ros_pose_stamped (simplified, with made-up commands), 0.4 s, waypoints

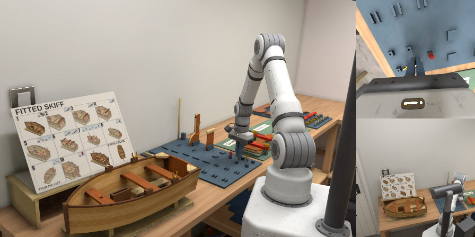R 299 -437 41, 0 0 -100, 88 -48 0, 4. Camera 46 1097 698, 33 -89 -30, -93 -36 4
pose: {position: {x: 0.2994, y: -0.4371, z: 0.0412}, orientation: {x: -0.860, y: -0.510, z: -0.001, w: 0.000}}
gripper: {position: 0.0039}

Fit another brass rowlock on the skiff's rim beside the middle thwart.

pose: {position: {x: 0.2994, y: -0.4371, z: 0.0612}, orientation: {x: -0.858, y: -0.513, z: -0.001, w: 0.001}}
gripper: {position: 0.0000}
